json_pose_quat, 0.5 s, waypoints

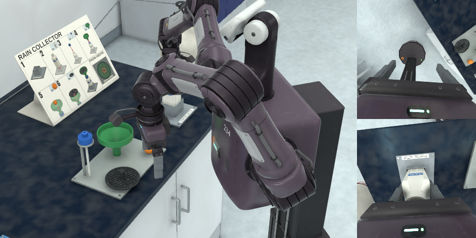R 44 -783 120, 0 0 -100, 71 70 0, 59. L 302 -61 380, 0 0 -100, 0 -100 0, 110. Base. Camera 572 1089 1319, -23 -79 -57, -96 29 -1
{"right": {"position": [0.044, -0.783, 0.120], "rotation": [0.000, 0.387, 0.922, 0.001], "gripper": 0.059}, "left": {"position": [0.302, -0.061, 0.380], "rotation": [0.001, -1.000, 0.001, 0.001], "gripper": 0.110}, "base": [0.000, 0.000, 0.000]}

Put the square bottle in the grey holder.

{"right": {"position": [0.044, -0.783, 0.118], "gripper": 0.074}, "left": {"position": [0.302, -0.060, 0.380], "rotation": [0.001, -1.000, 0.001, 0.000]}}
